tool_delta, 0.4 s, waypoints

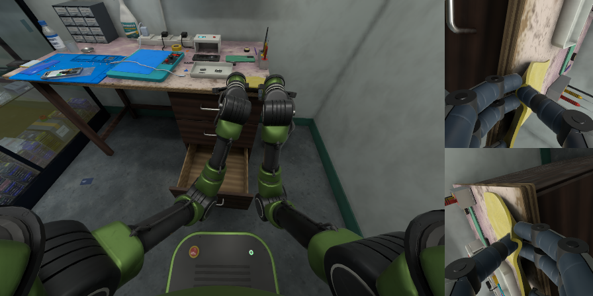R 169 333 562, 2 54 84, -17 83 -53, 0, tips 0 -6 146, 12 4 148, -12 5 147. L 66 332 573, 15 54 83, -7 -83 55, 0, tips 0 7 146, 12 -6 147, -12 -4 148. Base. Head 1 52. Camera 995, 0 79 62, 100 0 0

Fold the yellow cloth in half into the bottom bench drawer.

R498489482t500512495i500491496m500493497 L497511482t500489495i500507497m500510495 B500500500 E500500
